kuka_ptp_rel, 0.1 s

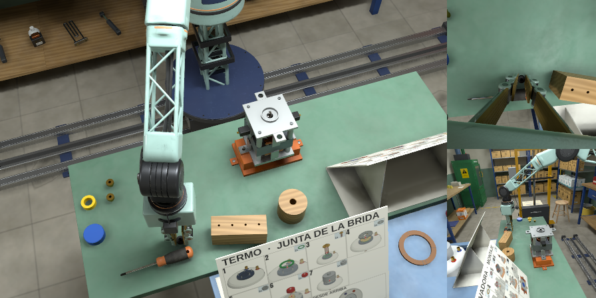R joints 21 72 53 0 55 -7, 1002 -376 31, 0 1 -100, 26 97 1, 21. Torso joints 235. Base. Camera 1534 -377 1286, -52 14 -85, 30 95 -3

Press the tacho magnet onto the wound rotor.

PTP_REL {A1 0.00, A2 -0.49, A3 0.23, A4 0.00, A5 0.24, A6 0.00}
GRIP(13.0)
